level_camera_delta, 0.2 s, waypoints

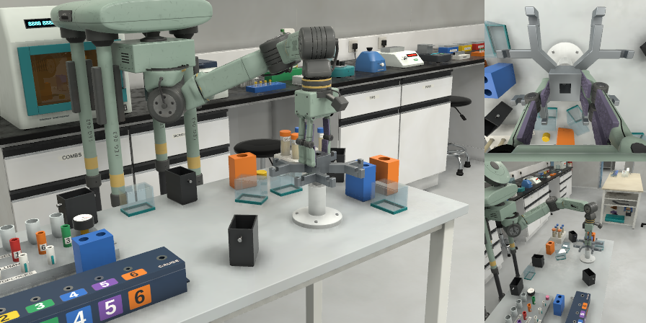R 154 346 1168, 0 100 0, -82 1 -57, 44. Base. Camera 1302, -1 29 96, 100 4 0

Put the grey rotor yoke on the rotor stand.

R500518500500500500488
